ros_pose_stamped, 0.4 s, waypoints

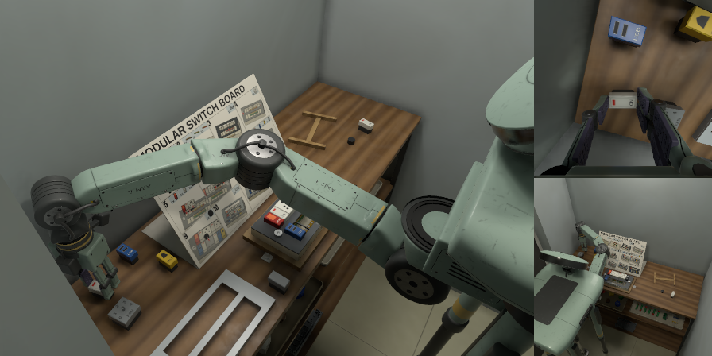R 765 337 848, 0 0 -100, -95 -33 0, 44. Base. Camera 235 497 1566, 41 -60 -69, -82 -57 1
pose: {position: {x: 0.7653, y: 0.3366, z: 0.8483}, orientation: {x: -0.814, y: 0.580, z: -0.001, w: 0.000}}
gripper: {position: 0.0436}
base: {forward: 0.0000, left: 0.0000, turn_left: 0.000}

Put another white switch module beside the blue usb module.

pose: {position: {x: 0.7556, y: 0.3253, z: 0.9092}, orientation: {x: -0.813, y: 0.582, z: -0.001, w: 0.001}}
gripper: {position: 0.0328}
